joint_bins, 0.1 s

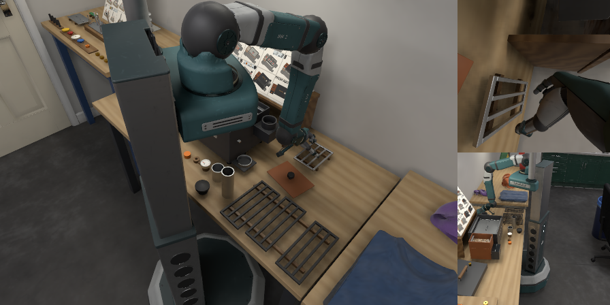R joints -19 99 89 -65 -61, 539 138 807, 66 -34 -67, 45 89 0, 51, tips 15 2 125, 15 92 125, 6 43 74. Torso joints 924. Base. Camera -118 -568 1658, 26 66 -70, 93 -36 1

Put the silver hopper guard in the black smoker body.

128 131 124 129 128 136 128 128 128 128 128 128 128 128 128 128 128 128 128
